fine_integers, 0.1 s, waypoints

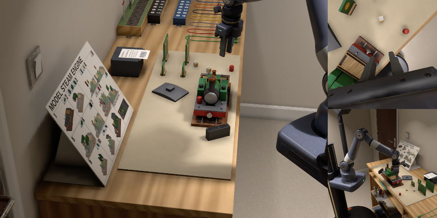R 562 71 986, 7 3 -100, 27 -96 -1, 32. Base. Camera -872 1251 1904, 71 -45 -54, -53 -85 0
56161,7138,98571,-30916,-4216,-1215,3212,0,0,0

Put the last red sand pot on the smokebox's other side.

58684,3319,95821,-31152,-2677,-1971,3212,7,-14,-1
